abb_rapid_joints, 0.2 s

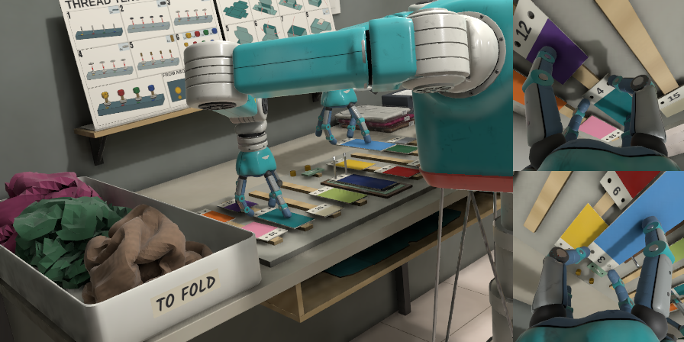R joints 82 42 -74 98 88 -87 -6, 459 -123 104, 0 -1 -100, 20 98 -1, 41, tips 0 -25 123, 77 0 121, 0 29 123, -78 0 121. L joints 83 48 -90 95 -91 70 -38, 477 181 33, 1 -1 -100, -20 -98 0, 42, tips 0 27 122, 75 0 121, 0 -28 122, -80 0 120. Torso joints 413. Base. Camera -318 1101 456, 63 -73 -27, -77 -62 -13
T_ROB_R: MoveAbsJ [82.1,41.6,-73.8,97.6,87.6,-87.3,-6.4], vmax, fine, tool0;
T_ROB_R: g_MoveTo 41.3;
T_ROB_R: Set_thumb [0.0,-25.3,123.2];
T_ROB_R: Set_index [77.1,0.0,120.9];
T_ROB_R: Set_middle [0.0,29.4,123.4];
T_ROB_R: Set_ring [-78.4,0.0,120.9];
T_ROB_L: MoveAbsJ [83.1,47.5,-90.3,95.0,-90.7,70.0,-37.6], vmax, fine, tool0;
T_ROB_L: g_MoveTo 41.8;
T_ROB_L: Set_thumb [0.0,26.9,122.2];
T_ROB_L: Set_index [75.3,0.0,121.4];
T_ROB_L: Set_middle [0.0,-28.3,122.4];
T_ROB_L: Set_ring [-80.3,0.0,120.4];
Set_torso [413.2];
Set_base [0.0,0.0,0.0];

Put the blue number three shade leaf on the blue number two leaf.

T_ROB_R: MoveAbsJ [84.2,36.0,-74.7,96.4,87.7,-87.0,-1.7], vmax, fine, tool0;
T_ROB_R: g_MoveTo 26.7;
T_ROB_R: Set_thumb [0.0,-10.4,117.3];
T_ROB_R: Set_index [75.0,0.0,121.7];
T_ROB_R: Set_middle [0.0,7.7,114.9];
T_ROB_R: Set_ring [-77.9,0.0,121.1];
T_ROB_L: MoveAbsJ [82.9,47.3,-90.4,94.8,-90.8,69.7,-37.7], vmax, fine, tool0;
T_ROB_L: g_MoveTo 27.1;
T_ROB_L: Set_thumb [0.0,14.9,117.3];
T_ROB_L: Set_index [75.4,0.0,121.4];
T_ROB_L: Set_middle [0.0,-9.4,115.3];
T_ROB_L: Set_ring [-84.4,0.0,117.6];
Set_torso [414.0];
Set_base [0.1,0.0,0.0];
